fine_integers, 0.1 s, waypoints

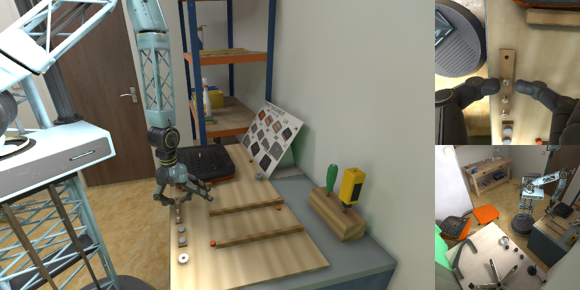R 227 388 34, 3 3 -100, 63 78 4, 21, tips 0 -23 157, 30 124 157, 0 21 160, -30 124 157. Base. Camera 798 -8 588, -60 68 -43, 77 64 -5
22730,38756,3356,10462,29451,592,2079,0,-2314,15733,3034,12416,15700,0,2095,16024,-3034,12423,15726,0,0,0

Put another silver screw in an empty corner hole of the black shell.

22734,38722,3402,10572,29405,600,1880,0,-2114,15833,3034,12318,15795,0,1895,16024,-3034,12335,15805,83,6,1
